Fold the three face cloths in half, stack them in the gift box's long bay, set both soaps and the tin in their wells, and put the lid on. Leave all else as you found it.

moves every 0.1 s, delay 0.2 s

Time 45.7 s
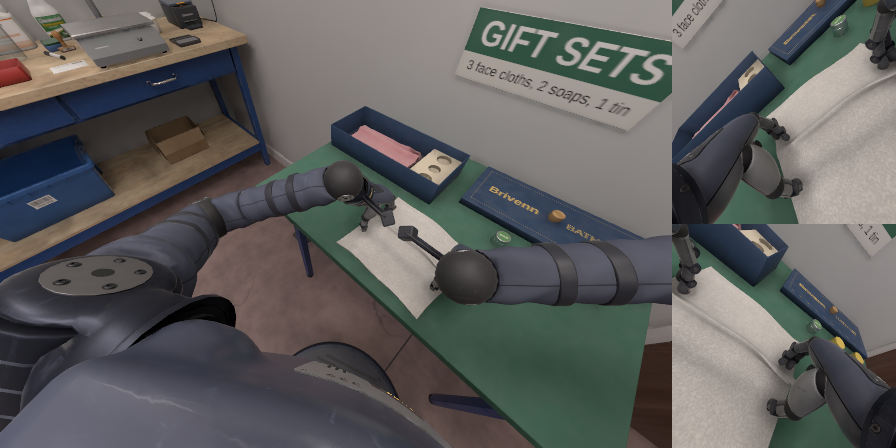C554 R561620301502600501573498568053t515512625i524579626m506580625r490540566l479539559e616547268 L527620340501600502422502438066t515494624i524420626m506406625r490459566l479461560e430599324

R499503498t500505500m500494500 L498504499t503467493i499515497m500517497r500500497l501499497
R499503498i500494500 L499503500t502473492i499515497m500516497r500500497l501500497
R498503498t500505500i500493499m500494499 L499502499t501485495i499514498m500513498
Rm499494499 L498502498t500490497i499514498m499511499r500500497l500500498
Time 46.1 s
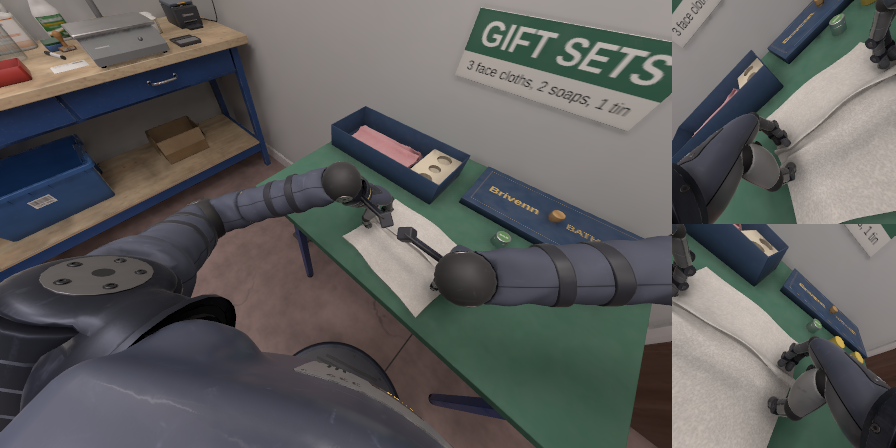C554 R560620300502600501574498568047t515514624i524576626m507577626r490540566l479539559e615547269 L526621339501600501422502438023t516466621i523434623m506422624r490460563l479461557e430599324

R498503498t500505500i499493499m499494499 L497502498t500489497i498514497m499509499l500500498
R499503498t501505500m500495500 L497503499t501487495i498516495m500508498r500499497l500500498
R499503498t501505500i500495500m500495500 L497503499t501485494i498517495m500508498l500499498
R499503498t501505500i500495500m500495500 L497503499m500508498
